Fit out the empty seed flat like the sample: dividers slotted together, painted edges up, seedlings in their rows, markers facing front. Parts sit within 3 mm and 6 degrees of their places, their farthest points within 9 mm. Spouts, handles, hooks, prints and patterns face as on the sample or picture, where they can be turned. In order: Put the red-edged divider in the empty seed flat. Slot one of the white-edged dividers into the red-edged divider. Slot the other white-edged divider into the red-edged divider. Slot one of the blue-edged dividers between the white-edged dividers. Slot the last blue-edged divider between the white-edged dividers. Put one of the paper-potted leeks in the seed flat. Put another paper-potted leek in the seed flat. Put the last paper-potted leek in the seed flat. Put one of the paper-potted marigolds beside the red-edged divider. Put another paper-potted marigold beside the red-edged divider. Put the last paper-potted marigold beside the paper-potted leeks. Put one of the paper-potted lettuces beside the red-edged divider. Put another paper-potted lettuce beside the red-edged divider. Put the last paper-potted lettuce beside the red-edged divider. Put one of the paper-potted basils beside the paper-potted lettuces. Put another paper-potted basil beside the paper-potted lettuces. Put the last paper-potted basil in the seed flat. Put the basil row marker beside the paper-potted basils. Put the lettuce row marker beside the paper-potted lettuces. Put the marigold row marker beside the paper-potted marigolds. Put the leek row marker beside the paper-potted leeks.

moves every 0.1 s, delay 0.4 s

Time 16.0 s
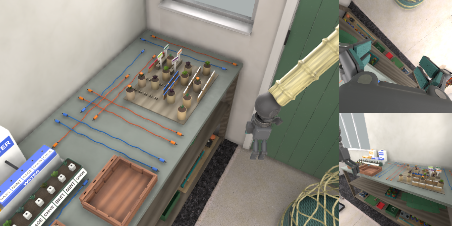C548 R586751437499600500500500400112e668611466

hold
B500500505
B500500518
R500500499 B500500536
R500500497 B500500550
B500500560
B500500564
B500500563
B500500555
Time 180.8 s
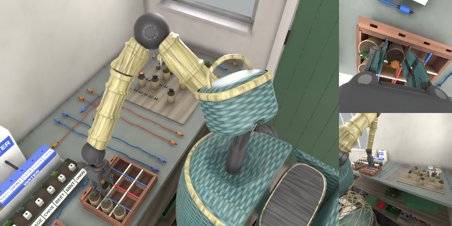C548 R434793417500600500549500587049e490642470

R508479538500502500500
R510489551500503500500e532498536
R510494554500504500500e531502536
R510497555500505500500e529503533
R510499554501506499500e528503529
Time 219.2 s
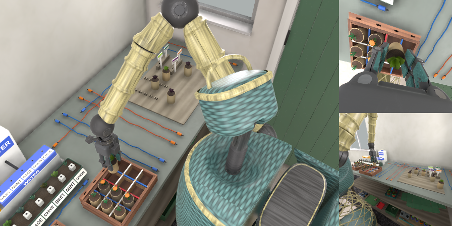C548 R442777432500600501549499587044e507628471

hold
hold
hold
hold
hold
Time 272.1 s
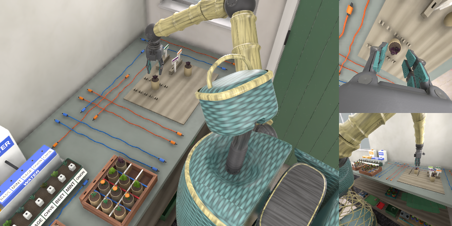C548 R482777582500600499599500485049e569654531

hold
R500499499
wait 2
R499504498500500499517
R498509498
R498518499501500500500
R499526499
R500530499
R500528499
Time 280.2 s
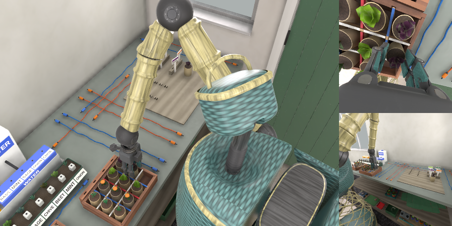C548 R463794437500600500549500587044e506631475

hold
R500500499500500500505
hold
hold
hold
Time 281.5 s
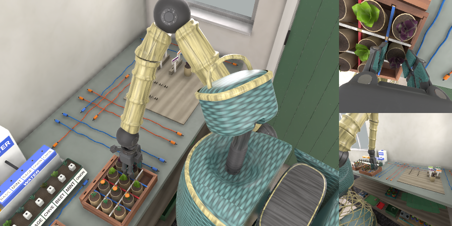C548 R463794437500600500549500587049e505631474

R504468509
R510474525499502500500
R516483541499505500500
R519491549500508499500
R519495549500510499500
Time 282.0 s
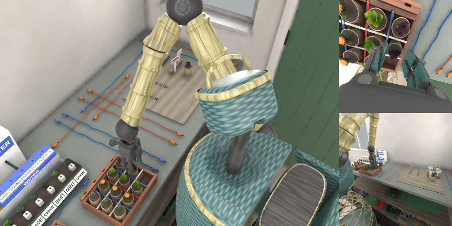C548 R464782439500600500549500587049e518626482

R520498549500512499500
R520499550500513500500
R520500551500513500500e538506522
R519501550500513499500e537508521
R519501550500514499500
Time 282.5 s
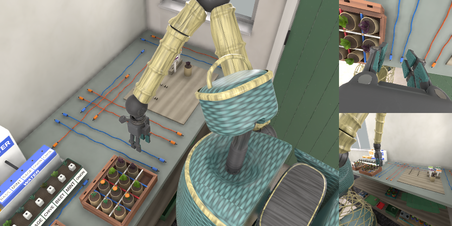C548 R473776464500600498562501578049e542626499

R520500550501514499500
R520500551501513499500
R519500551500513499500
R519501551500513499500
R520501550501513499500
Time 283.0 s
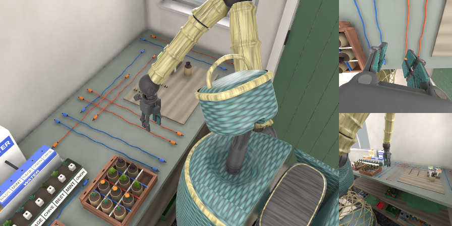C548 R484776492500600497580502560049e564630510

R520500550501513499500e527510509
R519500551500513499500
R520500552500513499500
R520500552501513499500
R519500550501513499500
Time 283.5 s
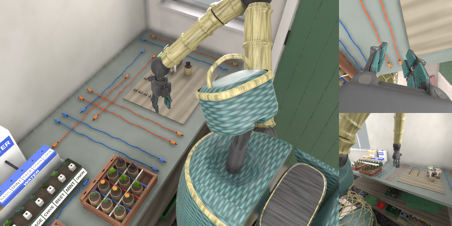C548 R495776520500600495592502539049e582636518

R519500550501513499500
R519500551500513499500
R519500551500513499500e514513508
R520500551501513499500
R520500550501513500500
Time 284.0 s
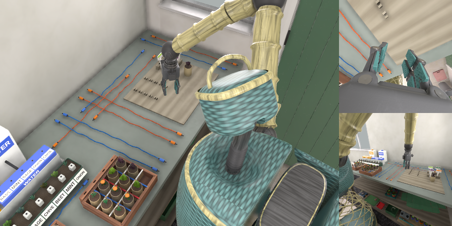C548 R505777548500600494599501515049e593643522

R519500549500513500500
R519500550500513499500
R519500551500513499500
R519500549501512499500e501516510
R519499547501510499500
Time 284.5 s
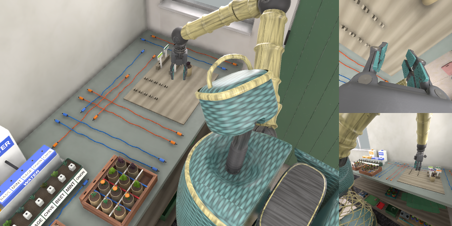C548 R516777576498600493600501490049e600651527

R517499543501507500500
R513500536501505500500
R510500527
R506499518
R504499509
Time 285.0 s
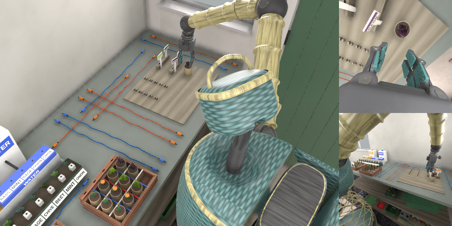C548 R526777603497600492595500470049e600660533

R501499504
R500498502
hold
hold
hold
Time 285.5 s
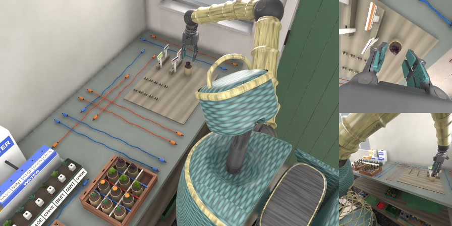C548 R529777613497600493595500468049e599664535

hold
hold
R499499498
hold
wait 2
R500503499500501500517
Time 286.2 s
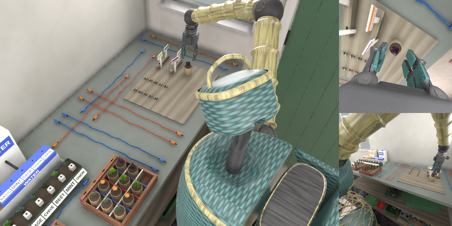C548 R529777613497600493595500468049e599664535

R499509498
R499518497
R499526497500500499500
R499530497
R499528497
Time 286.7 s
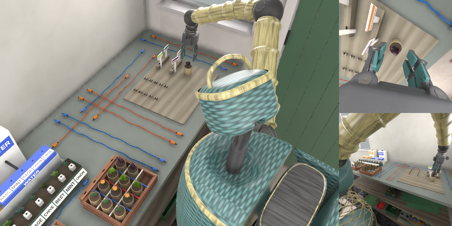C548 R529779613497600493595500467067e598665535

R499519497
R500510498
R500504499
hold
R499500499
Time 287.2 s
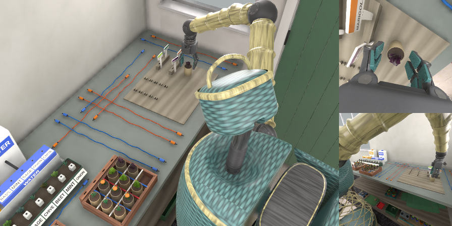C548 R529793611498600493595499467066e595670539

hold
hold
hold
R500499499500500500476
hold
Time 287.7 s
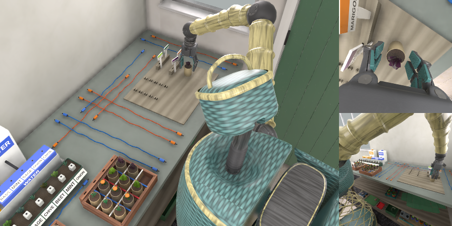C548 R528795611498600493595499467066e594671539

hold
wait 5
R500495499
R500489499
R499481499
R499473497
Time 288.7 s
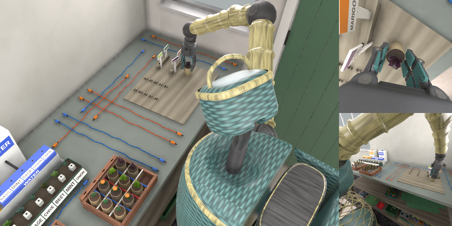C548 R528795611498600493595499467045e594671539

R497463492500498500500e511483490
R495458486500496500500e513480487
R492458476500493500500
R489464465500491500500
R486473456500489500500
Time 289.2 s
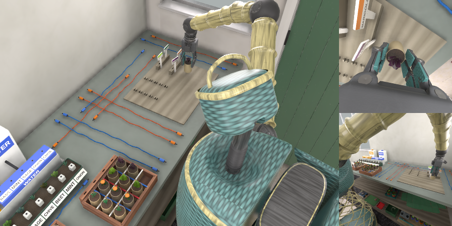C548 R528783610498600493595500469045e598665536

R485482451499488499500
R485491449499487499500
R484497449499487500500e506487489
R483498447499487500500e505489490
R484499447499488500500
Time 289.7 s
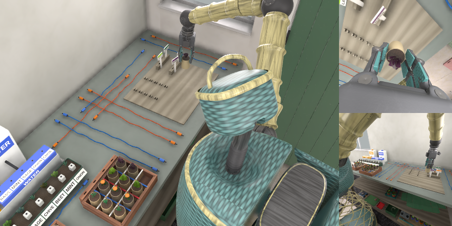C548 R522766590499600493599500486045e604651526

R483499447499488500500
R483499448500487500500
R484499448499487501500
R484500447499487501500
R484500448499487500500e491491495
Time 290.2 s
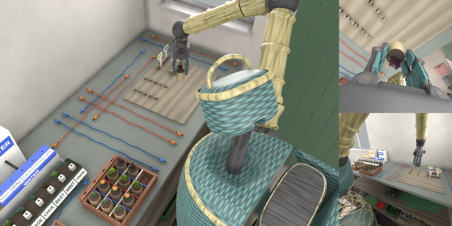C548 R514765562501600493600499510045e604643520

R484500448499488500500e489492496
R483499447499488500500e486491495
R484499448499488500500
R483499449499487501500
R483499449499487501500
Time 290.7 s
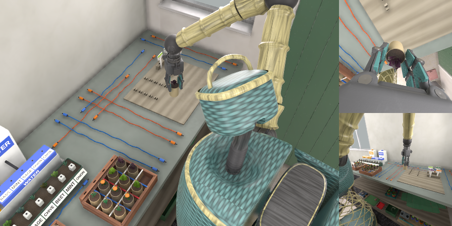C548 R506765533503600494594500534045e599637516

R484500448499488500500
R483500448499488500500
R483499448499488501500
R483500448499487501500
R484500449499487500500e468493493
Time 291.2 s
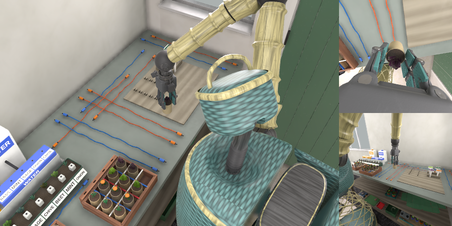C548 R498765504504600495583499555045e587630511

R483500448499488500500e466493491
R483500448499488501500e464493488
R483499447499487501500e463493486
R483500448499488501500e461495485
R483501449499490500500
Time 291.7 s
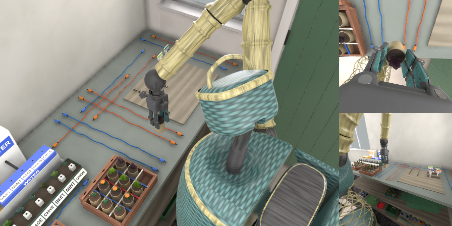C548 R490765476506600496568499573045e569625505

R483505449499493500500
R483509449499495501500
R485515454
R487521461499499500500
R491525474
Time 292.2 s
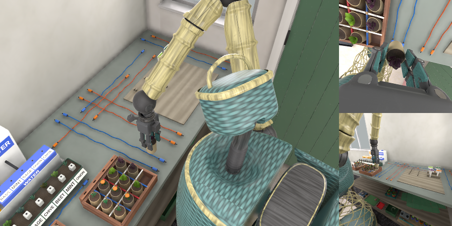C548 R482766450506600498552499585045e551621496

R495525486
R498518494
R499511499
R499505500499500501500
R500502500
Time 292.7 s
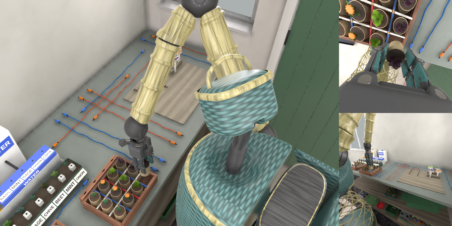C548 R476778429506600498549499587045e522621478

hold
hold
hold
hold
hold
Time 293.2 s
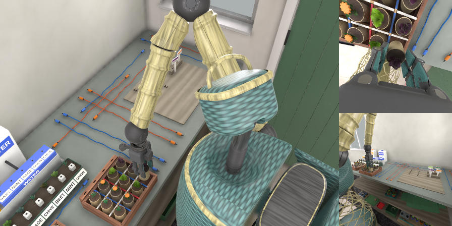C548 R476781429506600497549500587045e519622477

R500500500
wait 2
R500503500
R501507501
R501513501
R501518500
R500522500
R500522500
R501517500
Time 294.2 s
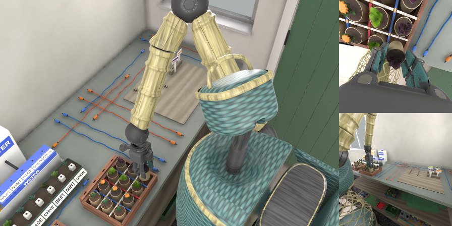C548 R477784429506600497549500587045e516623475

R501511499
R500507500
R499504500
R500502500
hold
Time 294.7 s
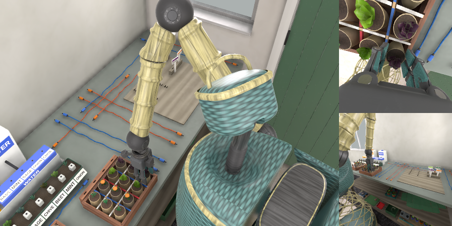C548 R477794429506600497549500587045e505627468

hold
R500500500
hold
hold
hold
R500500500500500500505
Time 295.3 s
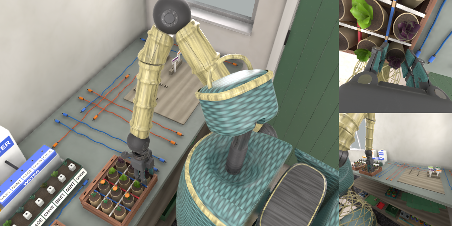C548 R477795429505600497549500587045e504628467

hold
hold
hold
hold
R500497500
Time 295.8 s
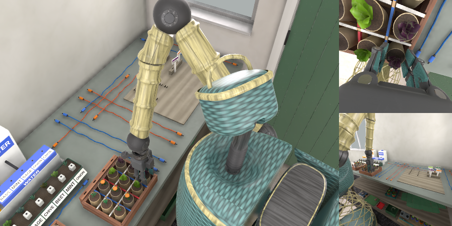C548 R477795430505600497549500587050e504628468

R499493500
R499488500
R499482501
R499473502
R499467505
R501467518500503499500
